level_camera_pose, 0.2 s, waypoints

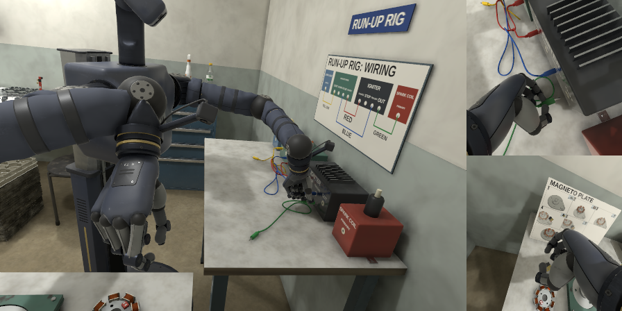R -78 275 284, 25 97 -3, -13 0 -99, 11, tips 17 28 106, 17 66 107, 6 43 74, -10 40 66, -21 39 59. L 292 451 737, 38 85 -36, 10 -43 -90, 1, tips 18 -34 107, 19 -55 108, 7 -45 63, -10 -43 56, -22 -42 51. Base. Camera 494, 4 38 92, 99 -11 0
R481569321525597497487500401011t500500500i500500500m500500500r500500500l500500500 L573613434538585464510457410001t500500500i500500500m500500500r500500500l500500500 B500500500

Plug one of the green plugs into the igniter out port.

L575613434542584465511457410001t500495498i501507496
